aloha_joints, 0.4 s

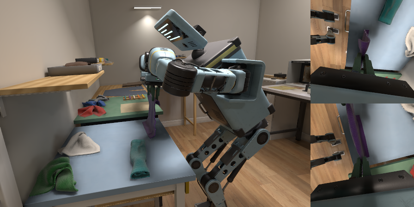R joints 121 35 -66 126 -85 97 1, 408 -89 953, 12 21 -97, 99 0 13, 4. L joints 130 29 -75 122 97 -96 4, 407 65 955, 13 -11 -99, 99 0 13, 9. Torso joints 311. Base. Camera 566 949 1162, -17 -95 -25, -98 19 -5
[2.272, 0.509, -1.310, 2.137, 1.699, -1.680, 0.068, 0.08, 2.114, 0.614, -1.143, 2.205, -1.484, 1.701, 0.010, 0.04, 0.311, 0.000, 0.000, 0.000]

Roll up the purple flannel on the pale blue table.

[2.343, 0.493, -1.251, 2.125, 1.781, -1.726, 0.093, 0.06, 2.206, 0.598, -1.105, 2.193, -1.393, 1.734, 0.044, 0.00, 0.309, 0.000, 0.000, 0.000]
